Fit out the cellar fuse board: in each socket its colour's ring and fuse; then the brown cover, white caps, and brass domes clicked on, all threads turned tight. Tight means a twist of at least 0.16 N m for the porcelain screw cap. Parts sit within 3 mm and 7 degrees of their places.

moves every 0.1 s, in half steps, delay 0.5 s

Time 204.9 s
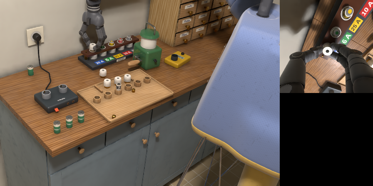C535 R455716659500600500587500451022t500478676i515522678m485524678e553589690

R499498493500600500500e496534511
R498498494500600500500
R498498494500602500500e498530510
R498498494498602501500
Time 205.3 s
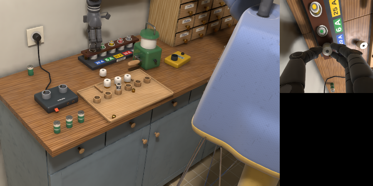C535 R455716660500600500530500405022t500478677i515521678m485524678e554596694

R498498494498602501500
R499498496500602500500e496530508
R498498494500602500500
R498498494500600500500
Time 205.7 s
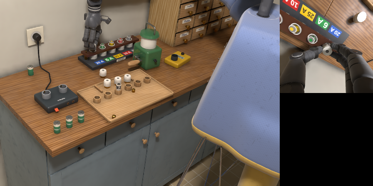C535 R456716659500600501459500409022t500477677i515521678m485523678e554602697

R497498497498586501500e497524505
R497498497500548500500
R499498498500516500500
hold
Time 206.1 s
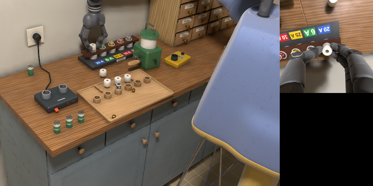C535 R456716659500600500408500461022t500477677i515521678m485523678e554608700

R499498498
R500498497500500500500
hold
hold
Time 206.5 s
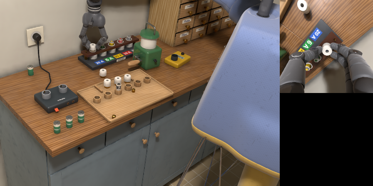C535 R456716658500600500402500518022t500477677i515521678m485523678e554612700

hold
R500496497500500500500
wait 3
R500498497501494502500t500515494i500490496m500490497e497494497
R499496498501484502500t500506498i500496499m500496499e502484496
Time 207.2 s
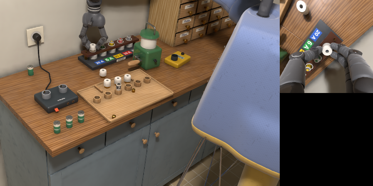C535 R456716658501600499402501519022t500477677i515521678m485523678e554612701

R499494498501452502500t500499500i500501500m500501500
R500492500501420502500t500498500i500502500m500502500e501474492
R500490500501404502500t500498500i500503500m500503500
R500486500501400502500
R499490498500400500500m500500499
R499492498502398499500m500499500e494472484
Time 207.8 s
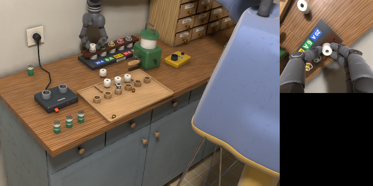C535 R456716658500600500401500514023t500477677i515521678m485523678e554610700

R499496498503396500500t500499500i500502500e494472484
R500496497501396502500e496474485
R500496497500396500500
R499498498500396500500e495470481
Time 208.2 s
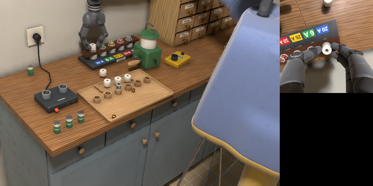C535 R456715659500600500412500453029t500474677i515524678m485526678e555604699

R497498497501396502500
R499496496501398502500
R499496496501398502500m500501501
R499496496500396500500m500501501e494470477
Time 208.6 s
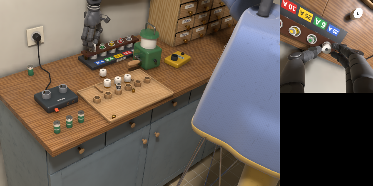C535 R455714659500600500467500405030t500473677i515526678m485525678e554598696

R499498496500396500500m500501500
R499496496501396502500
R500496497501394502500e493468472
R501496494501392502500
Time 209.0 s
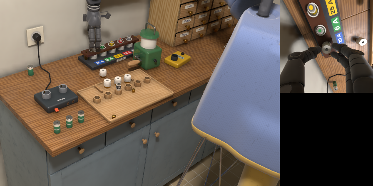C535 R455714659500600500541500409031t500473677i515526678m485525678e554591692

R502496493501392502500
R501498494500392500500m500499500e491466466
R502496496500390500500
R502498496501390502500
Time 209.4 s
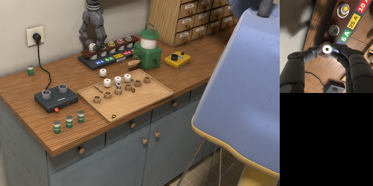C535 R454715659500600500592500461031t500473677i515526678m485526678e553584687

R502500496501392502500
R502504496501392502500
R502506496500392500500
R503506497500396500500e483476457
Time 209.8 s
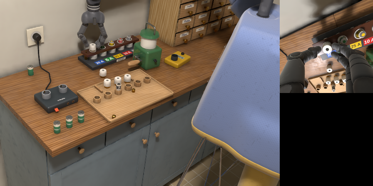C535 R455715658500600500593500537031t500473677i515526678m485526678e552576680

R502502499501432502500
R500498497501472502500
hold
hold
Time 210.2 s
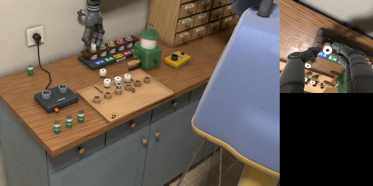C535 R455715658500600500539500592031t500473677i515526678m485526678e551569673

R500498497500508500500t500504500i500496500m500496500e497516513
R500496497500516500500t500506500i500494500m500495500e499522521
R500498497500532500500t500506500i500494500m500499500
R500498497500550500500t500501499i500499499m500498499
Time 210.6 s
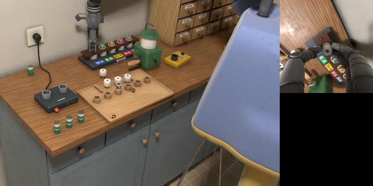C535 R455716658500600500489500599031t500473677i515526678m485526678e550564666

R500498497500576500500t500507497i500495498m500493498
R500498497500596500500t500513495i500490496m500487496
R499498498499608498500t500517493i500486495m500484495
R500498497499610498500t500517493i500486495
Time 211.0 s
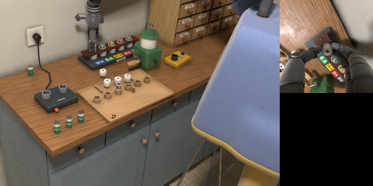C535 R455716658500600500494500600026t500476677i515524679m485525679e550566668

R500498497500610500500e499542534
R500496497500608500500
R500496497500608500500
R500498497500606500500
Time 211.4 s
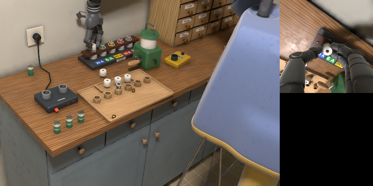C535 R455717658500600500552500585023t500477676i515522678m485524678e551574677

R502496496500604500500e499540524
R502496496499604498500
R501496494499604498500
R501498494500604500500e498542523
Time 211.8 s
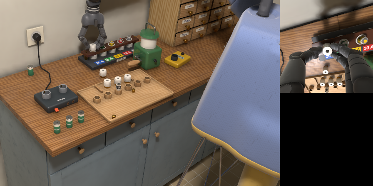C535 R454717659500600500597500523023t500478676i515522678m485524678e552582685

R501496494500604500500
R501496494500604500500e498536517
R501496494500604500500
R501496494500604500500e497536515
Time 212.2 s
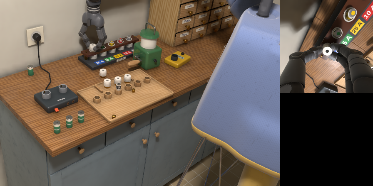C535 R455717659500600500586500449023t500477676i515522678m485523678e553590690

R501498494500604500500
R501498494500604500500e497534513
R501496494498604501500
R499496496498602501500
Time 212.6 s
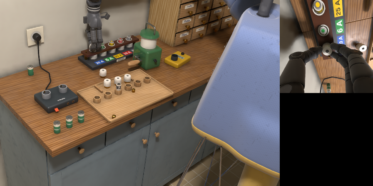C535 R455717659500600500537500407023t500477676i515521678m485523678e554595693

R499498496499600498500e496530508
R498498494499600498500
R498496494500600500500
R499498496500596500500e499528508
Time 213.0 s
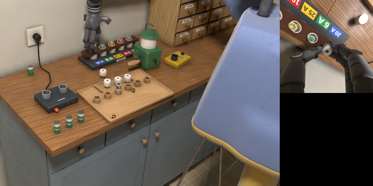C535 R456717659500600500464500407023t500477676i515521678m485523678e554602697

R499498496500564500500
hold
hold
Ri500489496
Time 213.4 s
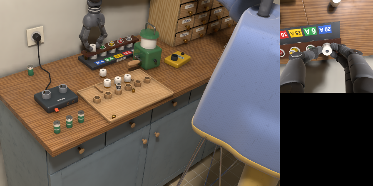C535 R456717659500600500411500455023t500477676i515521678m485523678e554608699

Rt500514495i500491497m500489496
R500496497501496502500t500505498i500496499m500496499e497494497
R499496498501486502500t500499500i500501500m500501500e498486494
R499494498500454500500t500498500i500502500m500502500
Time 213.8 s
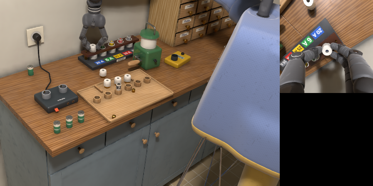C535 R456717658500600500400500500023t500477676i515521678m485523678e554611700

R499490498500420500500t500498500i500502500m500503500e498472488
R499488498501402502500m500502500e499464486
R500488497501398502500
R500490497500398500500
R499494498500398500500i500502500e496474485
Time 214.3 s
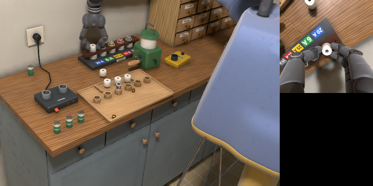C535 R456717659500600500400500493026t500475676i515522678m485524678e554609700

R497496500501398502500
R499496498501398502500
R500496497501400502500e493474482
R500496497503400500500
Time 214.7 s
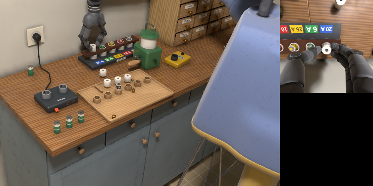C535 R455715659500600500434500425029t500473676i515524678m485526678e554601697

R499496496501398502500t500499500
R497498497500396500500e494472479
R499498496500396500500
R499496496501394502500
